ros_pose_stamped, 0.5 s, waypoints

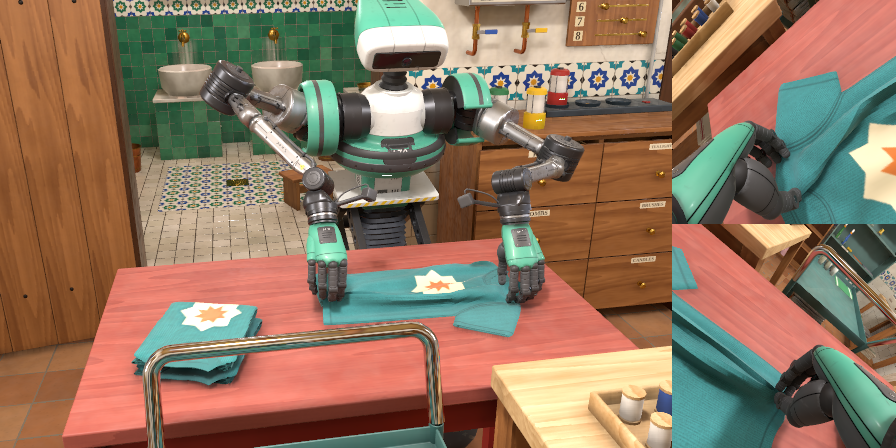R 581 -267 45, -3 1 -100, 100 -5 -3, 0, tips 15 44 122, 19 59 125, 4 57 125, -12 53 122, -28 54 109. L 607 90 22, -24 1 -97, -97 5 24, 41, tips 14 -18 124, 21 -74 125, 4 -75 125, -13 -76 122, -28 -78 109. Base. Camera 1726 -507 644, -91 19 -36, 21 98 -1
right_pose: {position: {x: 0.5806, y: -0.2668, z: 0.0449}, orientation: {x: -0.725, y: -0.689, z: 0.008, w: 0.012}}
right_gripper: {position: 0.0000}
right_thumb: {thumb_x: 0.0155, thumb_y: 0.0437, thumb_z: 0.1220}
right_index: {index_x: 0.0192, index_y: 0.0589, index_z: 0.1252}
right_middle: {middle_x: 0.0038, middle_y: 0.0575, middle_z: 0.1251}
right_ring: {ring_x: -0.0122, ring_y: 0.0526, ring_z: 0.1221}
right_little: {little_x: -0.0279, little_y: 0.0543, little_z: 0.1092}
left_pose: {position: {x: 0.6068, y: 0.0895, z: 0.0224}, orientation: {x: 0.685, y: -0.719, z: -0.089, w: 0.083}}
left_gripper: {position: 0.0412}
left_thumb: {thumb_x: 0.0145, thumb_y: -0.0185, thumb_z: 0.1242}
left_index: {index_x: 0.0212, index_y: -0.0742, index_z: 0.1253}
left_middle: {middle_x: 0.0043, middle_y: -0.0752, middle_z: 0.1253}
left_ring: {ring_x: -0.0125, ring_y: -0.0762, ring_z: 0.1218}
left_little: {little_x: -0.0280, little_y: -0.0779, little_z: 0.1093}
base: {forward: 0.0000, left: 0.0000, turn_left: 0.000}

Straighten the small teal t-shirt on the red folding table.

right_pose: {position: {x: 0.5809, y: -0.2668, z: 0.0447}, orientation: {x: -0.724, y: -0.689, z: 0.008, w: 0.012}}
right_thumb: {thumb_x: 0.0183, thumb_y: 0.0661, thumb_z: 0.1108}
right_index: {index_x: 0.0195, index_y: 0.0420, index_z: 0.1182}
right_middle: {middle_x: 0.0041, middle_y: 0.0494, middle_z: 0.1216}
right_ring: {ring_x: -0.0122, ring_y: 0.0530, ring_z: 0.1220}
right_little: {little_x: -0.0277, little_y: 0.0549, little_z: 0.1092}
left_pose: {position: {x: 0.6180, y: 0.0894, z: 0.0223}, orientation: {x: 0.684, y: -0.719, z: -0.089, w: 0.083}}
left_gripper: {position: 0.0503}
left_thumb: {thumb_x: 0.0149, thumb_y: -0.0152, thumb_z: 0.1242}
left_index: {index_x: 0.0207, index_y: -0.0809, index_z: 0.1251}
left_middle: {middle_x: 0.0037, middle_y: -0.0803, middle_z: 0.1251}
left_ring: {ring_x: -0.0125, ring_y: -0.0794, ring_z: 0.1218}
left_little: {little_x: -0.0275, little_y: -0.0807, little_z: 0.1093}
